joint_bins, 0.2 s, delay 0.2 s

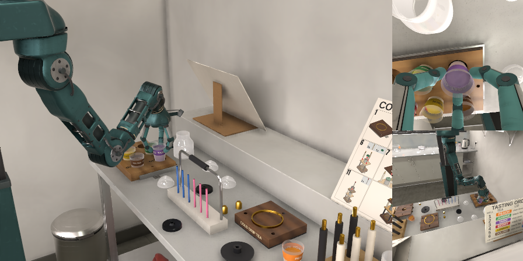R joints -26 25 101 16 -89 159, 489 234 78, 0 0 -100, -62 -79 0, 45, tips 0 -31 152, 27 15 152, -27 15 152. Torso joints 647. Base. Camera -163 -1163 736, 47 81 -36, 86 -51 -3

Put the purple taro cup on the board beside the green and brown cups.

128 127 126 128 130 127 52 128 128 128 128 128 128 128 128 128 128 128 128 128
